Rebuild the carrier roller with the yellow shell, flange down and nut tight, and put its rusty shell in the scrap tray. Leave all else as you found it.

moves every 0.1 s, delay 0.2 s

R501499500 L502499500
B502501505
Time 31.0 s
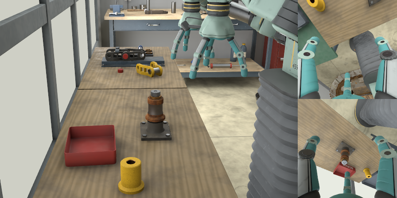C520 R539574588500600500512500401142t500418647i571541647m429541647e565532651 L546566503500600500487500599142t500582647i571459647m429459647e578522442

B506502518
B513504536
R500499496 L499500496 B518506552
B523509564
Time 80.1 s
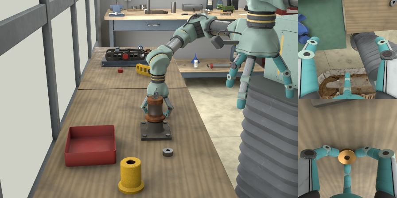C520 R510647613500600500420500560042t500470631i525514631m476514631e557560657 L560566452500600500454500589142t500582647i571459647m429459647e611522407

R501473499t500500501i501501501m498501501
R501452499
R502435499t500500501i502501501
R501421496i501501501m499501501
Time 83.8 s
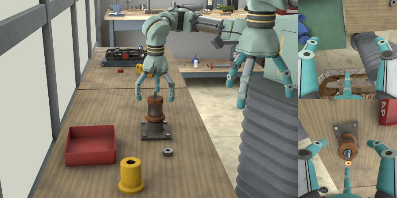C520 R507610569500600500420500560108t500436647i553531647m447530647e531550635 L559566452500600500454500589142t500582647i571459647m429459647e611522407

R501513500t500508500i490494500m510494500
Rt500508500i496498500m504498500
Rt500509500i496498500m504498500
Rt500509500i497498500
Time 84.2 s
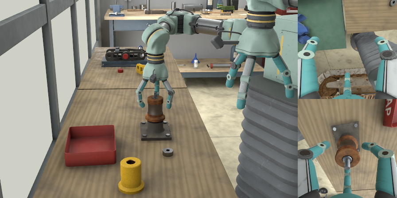C520 R507616570500600500420500560085t500444647i542524647m459523647e531552635 L559566452500600500454500589142t500582647i571459647m429459647e611522407

Rt500499500i498499500
Rt500507499i486492497m513492497
Rt500505500i496498500m504498500
Rt500512500i491495500m508495500
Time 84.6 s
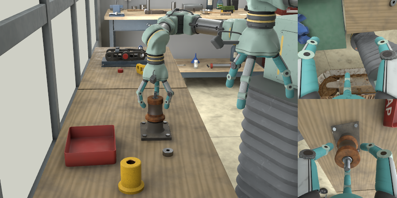C520 R507616570500600500420500560076t500451647i539522647m462522647e531553635 L560566452500600500454500589142t500582647i571459647m429459647e611522407

Rt500512500i497498501m503499501
Rt500512500i496498500m504498500
Rt500505500i501500500m499500500
Rt500508497i488493496m511493496
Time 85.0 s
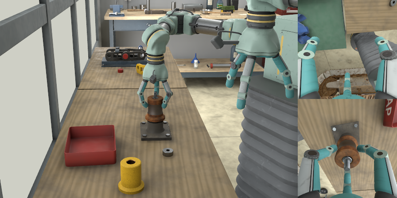C520 R507616569500600500420500560055t500464647i531518647m470518646e531553635 L559566452500600500454500589142t500582647i571459647m429459647e611522407

Rt500521492i471483487m528484488
Rt500533484i459476474m540477475
Rt500534483i458476472m541477473
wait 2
R501487500
R501476500
R501463500
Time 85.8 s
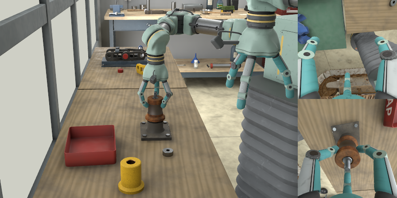C520 R507616569500600500420500560051t500467646i529517646m472516646e531553635 L560566452500600500454500589142t500582647i571459647m429459647e611522407

R501452499
R501441499
R501440499
R501441499
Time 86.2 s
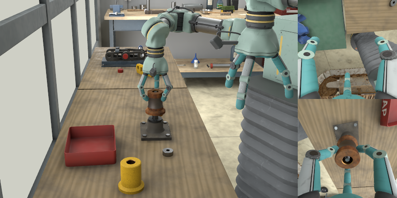C520 R507608570501600500420500560051t500467646i530517646m472516646e531550636 L559566452500600500454500589142t500582647i571459647m429459647e611522407

R500445499
R495447494
R487450488
R470462476
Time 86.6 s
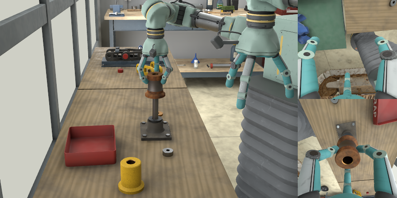C520 R506592570500600500420500560051t500467646i529517646m472517646e532544635 L559566452500600500454500589142t500582647i571459647m429459647e611522407

R454476466
R441487457
R434494452
R432499451
